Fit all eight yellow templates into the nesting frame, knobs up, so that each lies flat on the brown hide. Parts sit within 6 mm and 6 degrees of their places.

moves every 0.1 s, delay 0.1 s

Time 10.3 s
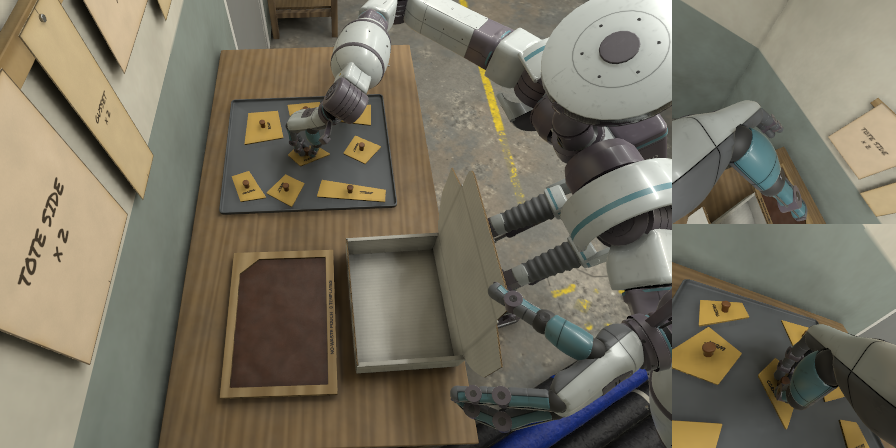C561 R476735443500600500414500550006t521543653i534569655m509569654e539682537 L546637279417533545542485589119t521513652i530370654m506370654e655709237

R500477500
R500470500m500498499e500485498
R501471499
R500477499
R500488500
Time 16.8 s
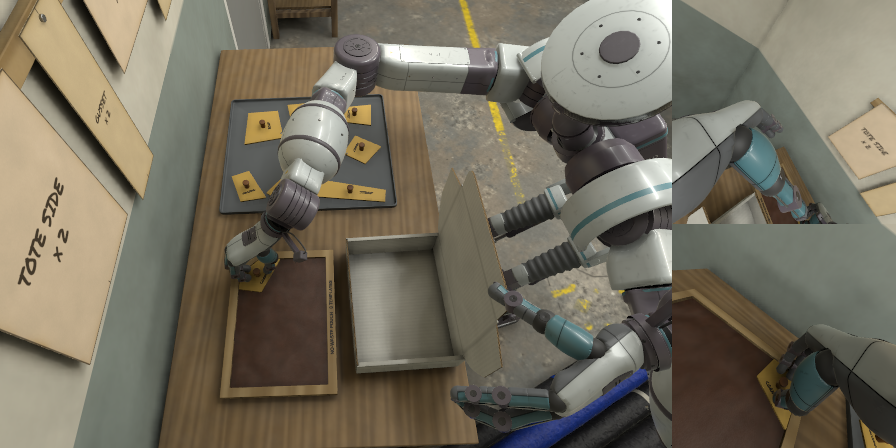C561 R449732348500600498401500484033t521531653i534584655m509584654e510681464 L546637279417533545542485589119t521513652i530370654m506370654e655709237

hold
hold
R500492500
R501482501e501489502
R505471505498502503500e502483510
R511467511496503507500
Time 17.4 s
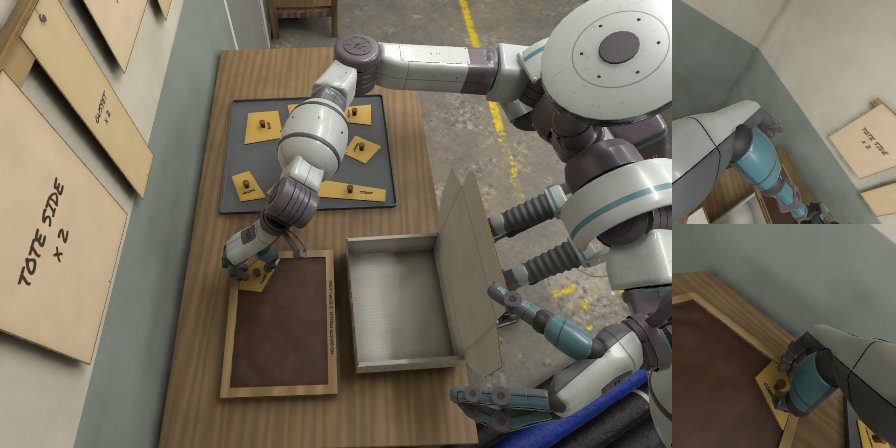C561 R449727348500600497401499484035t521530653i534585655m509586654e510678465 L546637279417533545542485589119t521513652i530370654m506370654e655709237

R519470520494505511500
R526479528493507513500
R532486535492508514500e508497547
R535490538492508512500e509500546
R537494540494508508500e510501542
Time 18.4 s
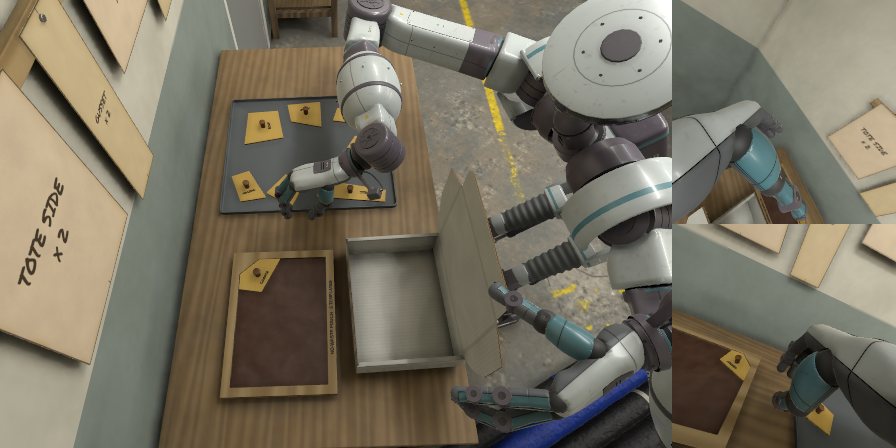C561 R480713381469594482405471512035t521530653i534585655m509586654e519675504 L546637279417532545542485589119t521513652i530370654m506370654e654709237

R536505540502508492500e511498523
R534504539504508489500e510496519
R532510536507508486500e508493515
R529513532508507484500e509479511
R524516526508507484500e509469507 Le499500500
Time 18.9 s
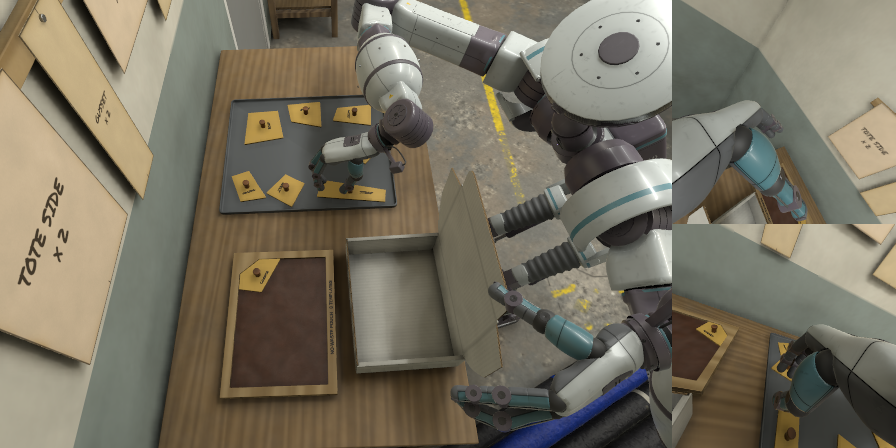C561 R498716401482598490404485525035t521530653i534585655m509586654e525671514 L546636280417532545542485589119t521513652i530370654m506370654e654709237

R520524522508506484500e507473504
R512525514506504490500e504480500
R505523507503502495500e501493500
R502516502e499500498
hold
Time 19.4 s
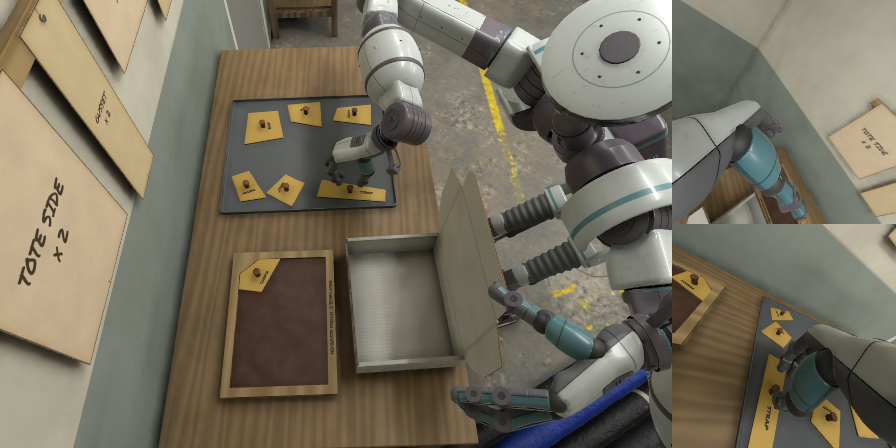C561 R506728410500600500405500531035t521530653i534585655m509586654e526664515 L546637279417533545542485589119t521513652i530370654m506370654e654709237

hold
hold
R500500500
hold
hold
R500507501t500504500i500496500m500497500
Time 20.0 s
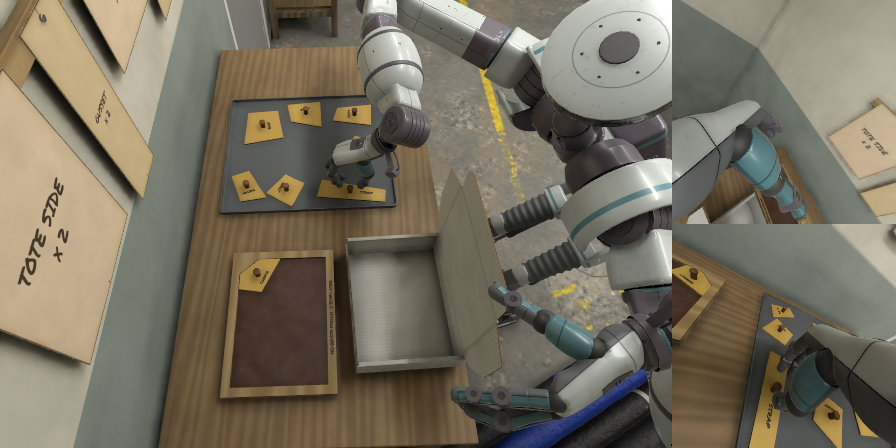C561 R506728410500600500405500531035t521530653i534585655m509586654e526664515 L546637279417533545542485589119t521513652i530370654m506370654e654709237

R500514501t500506500i500494500m500495500
R500516501i500494500m500495500
R500513500t500504500i500494500m500495500
R500509500t500504500i500494500m500495500
R501506500t500504500i500494500m500495500
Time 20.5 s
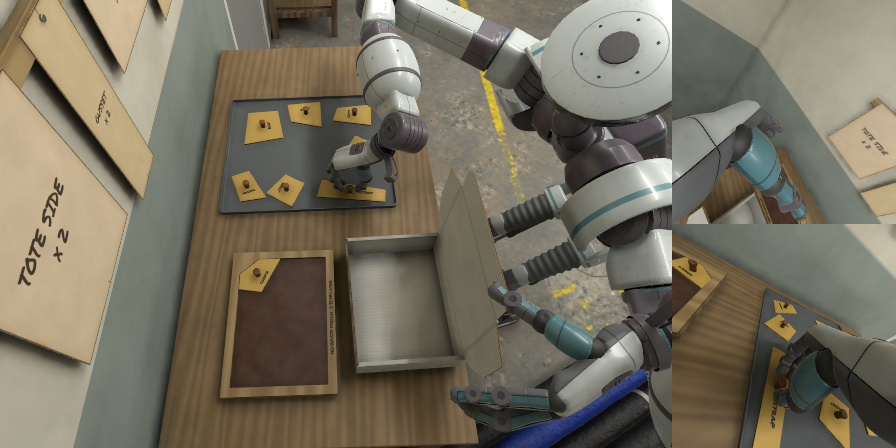C561 R506735410500600500405500531021t521537653i534578655m509579655e526668515 L546637279417533545542485589119t521513652i530370654m506370654e654709237

R501504500t500504500i500494500m500495500
Rt500504500i500494500m500495500
Rt500504500i500494500m500495500
Rt500499500i500493499m500495500
Rt500499500i500498499m500495500
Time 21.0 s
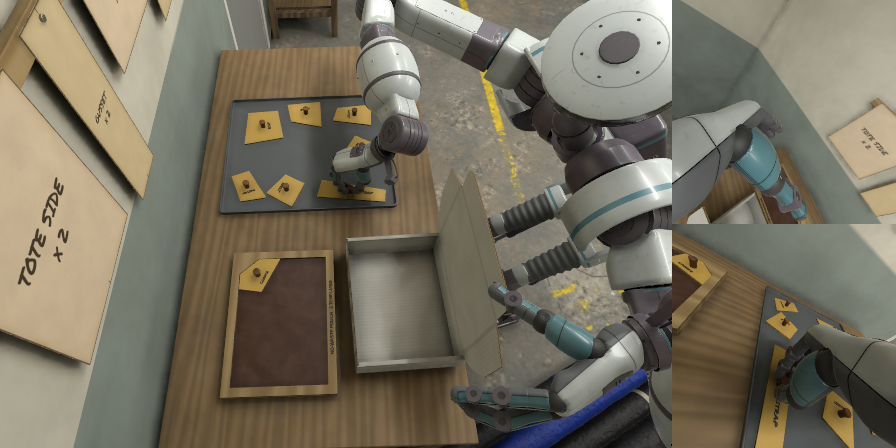C561 R506736410500600500405500531009t521541654i534569656m509571655e525668515 L546637279417533545542485589119t521513652i530370654m506370654e654709237

Rm500495500
Rt500503499i499498499m500500499
Rt501506499i499496500m500500499
R499495500
R500488500t500504499e502492502
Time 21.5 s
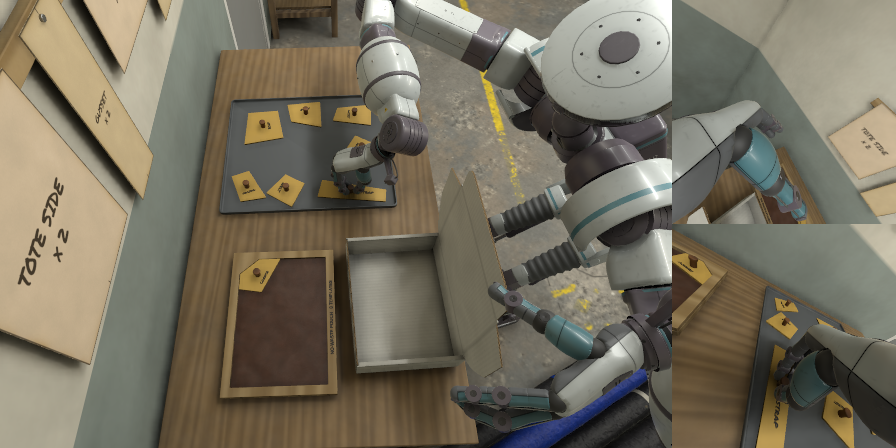C561 R506736410500600500405500531006t521541653i534567655m509568654e526668515 L546637279417533545542485589119t521513652i530370654m506370654e654709237

R500477500e504484501
R500469500
R500470500
R500477500
R500488501
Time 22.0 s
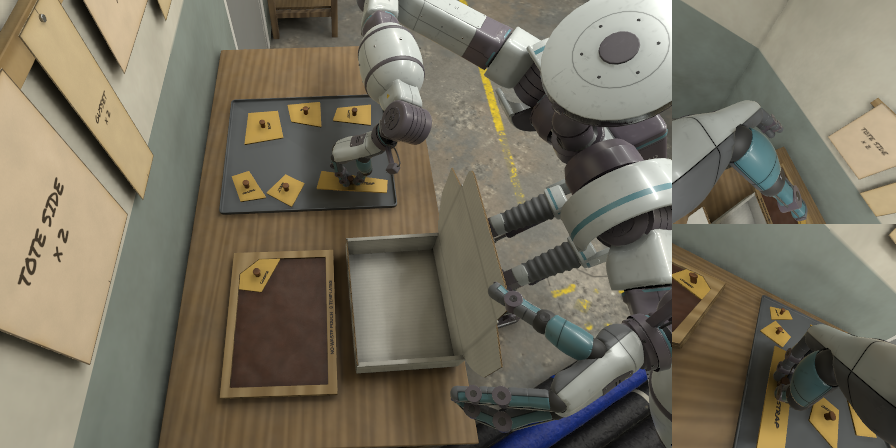C561 R507723410500600500405500531006t521541653i534567655m509568654e527661516 L546637279417532545542485589119t521513652i530370654m506370654e654709237

hold
R500500500
hold
hold
hold
R498489494500496500500
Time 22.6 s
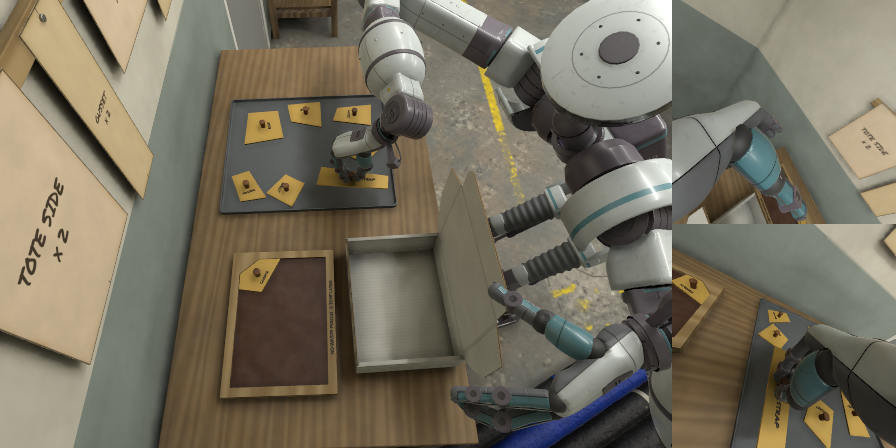C561 R506721410500600500405500531006t521541653i534567655m509568654e528661516 L546637279417533545542485589119t521513652i530370654m506370654e654709237

R496478488500492500500e501489496
R495470483500487500500e503484498
R495468482499484500500e504488500
R495467481499482501500e504490502
R494468481499481501500e504490501
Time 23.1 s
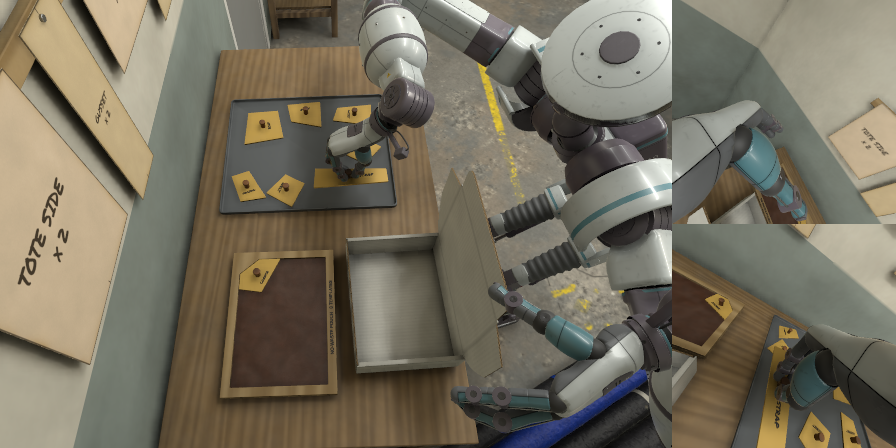C561 R504707402500600500400500508006t521541653i534567655m509568654e529655515 L546637279417532545542485589119t521513652i530370654m506370654e654709237

R493469478499480500500
R493471475499480500500
R492476472499481500500
R491480469498481500500
R489487466498481500500e492501485
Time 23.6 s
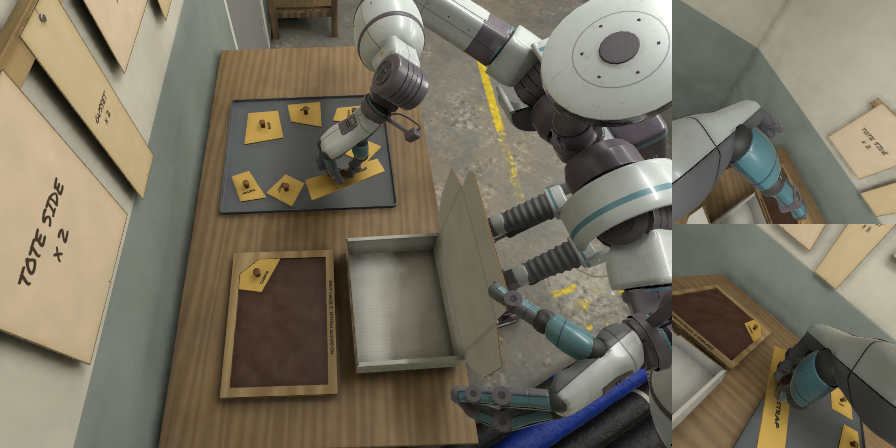C561 R500693388500600499404500473006t521541653i534567655m509568654e527652511 L546637279417533545542485589119t521513652i530370654m506370654e654709237

R489494465498481500500e491502483
R489502464499481500500
R489508464499481500500
R489514465498481500500
R490517467498481500500e488519483
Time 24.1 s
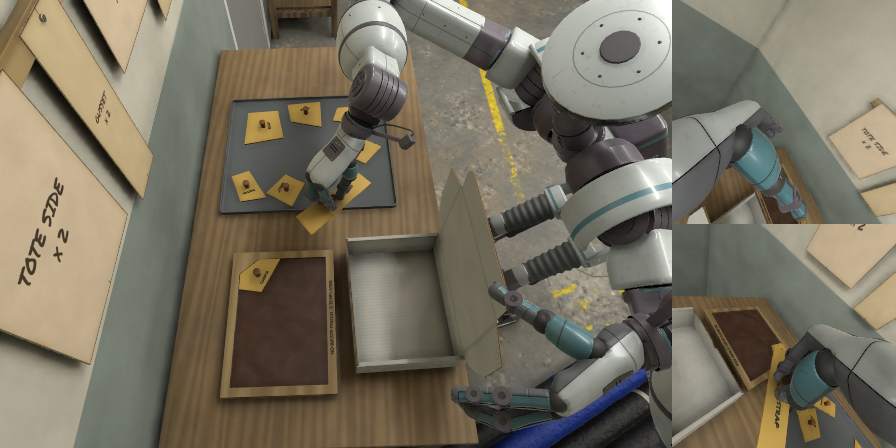C561 R494695368501600498421500439006t521541653i534567655m509568654e521656500 L546637279417533545542485589119t521513652i530370654m506370654e654709237

R491521468498481500500e489517481
R491522468498480500500
R490523469499481500500
R490523469499481500500t502504499i499497498
R491524469498481500500
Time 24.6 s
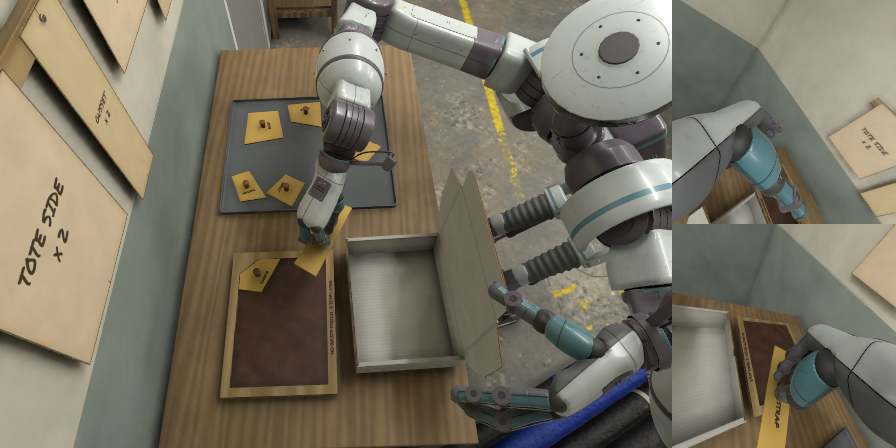C561 R490705353501600498444500417006t521541653i534566655m509568654e515666488 L546637279417533545542485589119t521513652i530370654m506370654e654708236

R492523470498481500500
R492524471499481500500e491523472
R491525471499481500500e492523471
R492531472499484499500e494523474
R493535476499487499500
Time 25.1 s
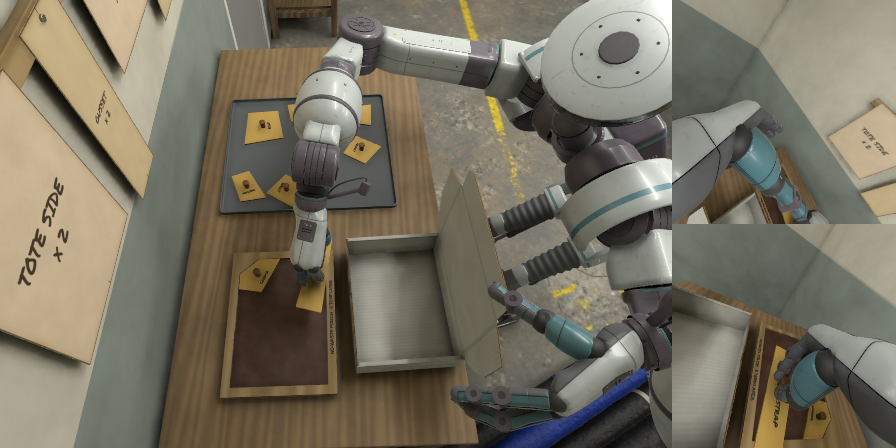C561 R485720336503600498477499403006t522542653i534567655m509568654e511679474 L546637279417533545542485589119t521513652i530370654m506370654e654708236

R496534485499493500500
R498529495
R500516500
hold
hold
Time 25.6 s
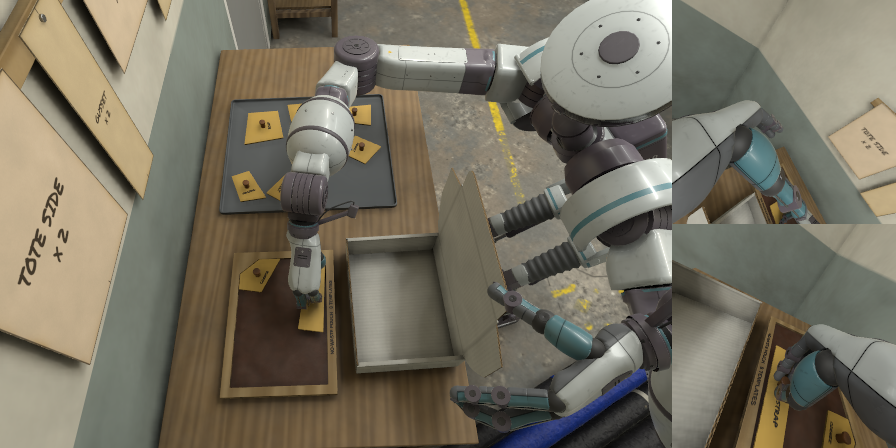C561 R484730333503600498481498402006t522542653i534567655m509568654e510687470 L546637280417533545542485589119t521513652i530370654m506370654e654709237

hold
Rt500503499
hold
hold
R501502501501498500500
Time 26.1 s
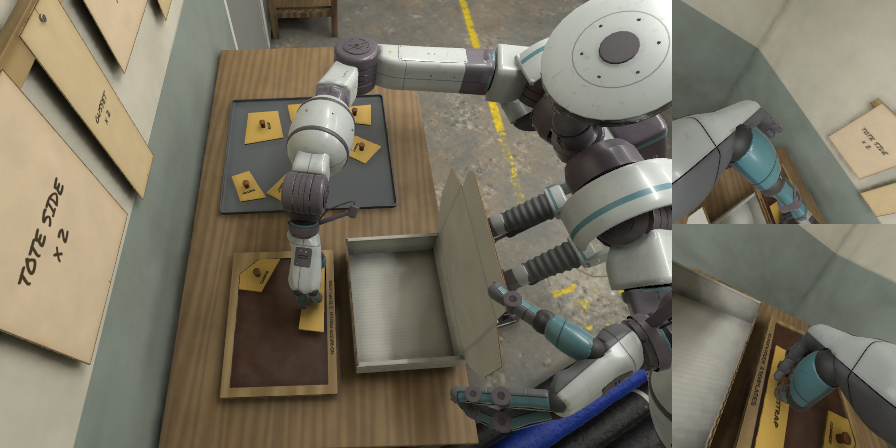C561 R484730333503600498481498402006t521542653i534567655m509568654e510687470 L546637279417533545542485589119t521513652i530370654m506370654e654709237

R501504502502496501500
R501505501
R500505501501499500500
R500506500
R500505500
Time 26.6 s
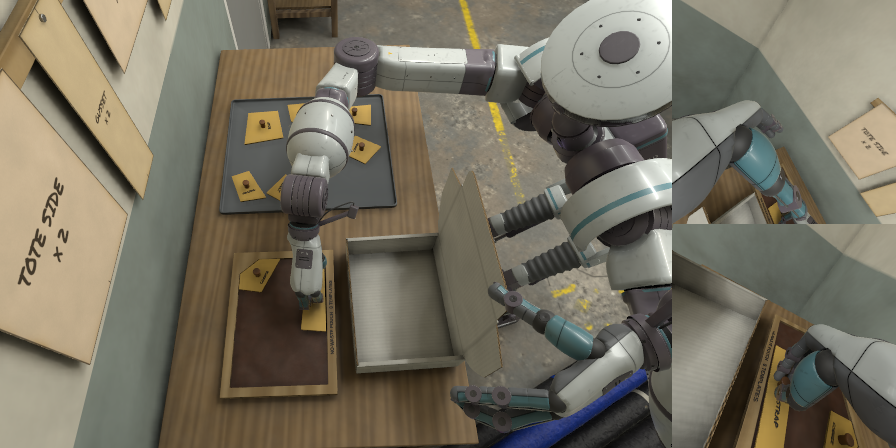C561 R484733334503600500484500401006t521542653i534567655m509568654e510688470 L546637279417533545542485589119t521513652i530370654m506370654e654709237

R500504500
R501502501
R502501502
R502500502
hold
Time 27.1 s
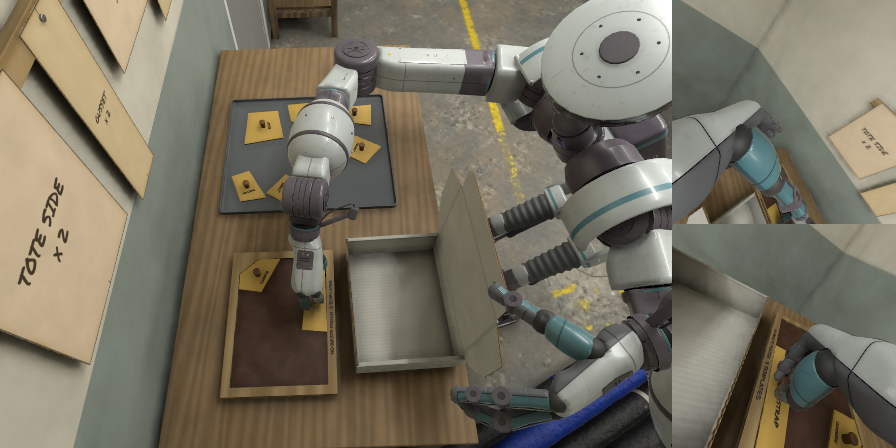C561 R485734335503600500484500401006t521542653i534567655m509569654e510688470 L546637279417533545542485589119t521513652i530370654m506370654e654709237

R501501501e500497501
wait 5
Rt500501500i500499500
R501500501t501500500i500499500m500499500
Rt500499500i500501500m500501500
R500500500t500499500
R500499500t500499500i500501500m500501500
